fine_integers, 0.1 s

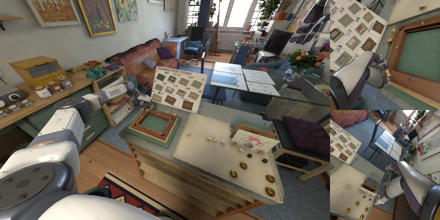R 591 -161 543, 0 0 -100, 100 0 0, 96, tips 15 -12 123, 21 106 124, 4 106 125, -13 107 122, -28 104 102. L 645 424 53, 0 -1 -100, -69 72 -1, 32, tips 15 -23 124, 24 -70 125, 6 -70 125, -10 -40 64, -21 -40 56. Base. Head 25 41. Camera 126 35 599, 68 32 -66, 42 -91 0
59088,-16074,54310,-22214,-22209,-7,9600,1493,-1203,12306,2112,10563,12425,394,10632,12533,-1255,10667,12163,-2813,10436,10223,64527,42419,5321,11735,-29127,104,3185,1491,-2325,12405,2363,-7013,12518,623,-7008,12509,-951,-4017,6437,-2149,-3955,5624,0,0,0,4332,7201

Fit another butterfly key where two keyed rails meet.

59086,-16076,54311,-22218,-22205,-12,9600,1492,-1200,12307,2112,10562,12425,393,10631,12533,-1256,10666,12164,-2813,10435,10224,64527,42419,5421,11734,-29128,104,3203,1499,-2288,12407,2358,-6969,12515,619,-6990,12506,-953,-4023,6584,-2143,-3964,5779,-5,1,0,4330,7199
